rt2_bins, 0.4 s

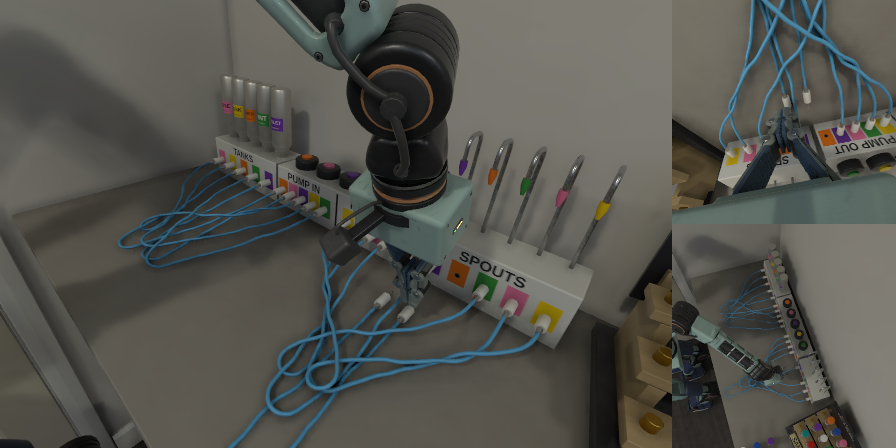R 537 -282 936, 37 2 -93, -5 100 0, 0. Base. Camera 220 -419 1227, 65 56 -52, 68 -74 6

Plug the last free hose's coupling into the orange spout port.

0 130 137 110 128 128 129 220 128 128 128
